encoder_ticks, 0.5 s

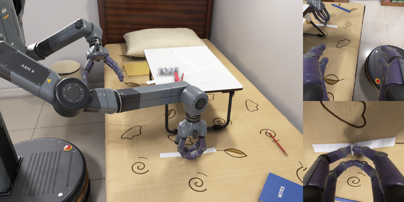R joints 51 18 -49 48 45 -82 23, 774 -270 542, 0 -1 -100, 100 -7 0, 0, tips 22 -10 173, 22 7 171, -22 6 171, -22 -6 171. L joints -19 21 0 141 63 -90 37, 436 93 725, 14 -74 -66, -99 -14 -4, 151, tips 22 88 176, 22 -88 176, -22 -88 176, -22 88 176. Torso joints 473. Camera 490 -1050 1321, 13 83 -54, 99 -16 0
2629,2249,1490,2589,2562,1110,2312,0,22,-10,173,22,7,171,-22,6,171,-22,-6,171,1832,2286,2043,3653,2770,1027,2467,151,22,88,176,22,-88,176,-22,-88,176,-22,88,176,473

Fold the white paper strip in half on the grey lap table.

2622,2275,1509,2650,2563,1075,2325,0,22,17,157,22,-30,148,-22,-29,149,-22,29,149,1832,2286,2042,3653,2770,1027,2467,151,22,88,176,22,-88,176,-22,-88,176,-22,88,176,473
